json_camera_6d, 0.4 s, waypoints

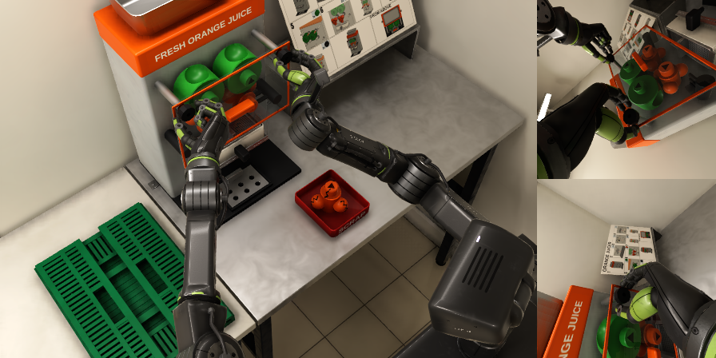R 40 -257 1316, -62 -62 48, 75 -29 59, 37, tips 16 21 124, 26 71 126, 7 76 126, -10 42 56, -22 41 52. L -159 -129 1222, -63 -61 48, -78 52 -36, 39, tips 19 -20 124, 24 -74 126, 6 -74 125, -10 -43 56, -22 -41 51. Base. Camera 1305, -2 -60 -80
{"right": {"position": [0.040, -0.257, 1.316], "rotation": [0.224, -0.728, -0.647, 0.752, -0.294, 0.591], "gripper": 0.037, "thumb": [0.016, 0.021, 0.124], "index": [0.026, 0.071, 0.126], "middle": [0.007, 0.076, 0.126], "ring": [-0.010, 0.042, 0.056], "little": [-0.022, 0.041, 0.052]}, "left": {"position": [-0.159, -0.129, 1.222], "rotation": [0.025, 0.596, 0.803, -0.776, 0.518, -0.360], "gripper": 0.039, "thumb": [0.019, -0.020, 0.124], "index": [0.024, -0.074, 0.126], "middle": [0.006, -0.074, 0.125], "ring": [-0.010, -0.043, 0.056], "little": [-0.022, -0.041, 0.051]}, "base": [0.000, 0.000, 0.000]}

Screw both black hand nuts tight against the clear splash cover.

{"right": {"position": [0.060, -0.241, 1.303], "rotation": [0.220, -0.729, -0.649, 0.755, -0.294, 0.586], "gripper": 0.061, "thumb": [0.015, 0.009, 0.124], "index": [0.024, 0.085, 0.125], "middle": [0.006, 0.085, 0.125], "ring": [-0.010, 0.040, 0.063], "little": [-0.022, 0.040, 0.058]}, "left": {"position": [-0.144, -0.113, 1.210], "rotation": [0.034, 0.597, 0.801, -0.775, 0.522, -0.356], "gripper": 0.060, "thumb": [0.015, -0.009, 0.124], "index": [0.024, -0.084, 0.126], "middle": [0.006, -0.084, 0.125], "ring": [-0.010, -0.041, 0.064], "little": [-0.022, -0.040, 0.057]}, "base": [0.000, -0.001, 0.000]}
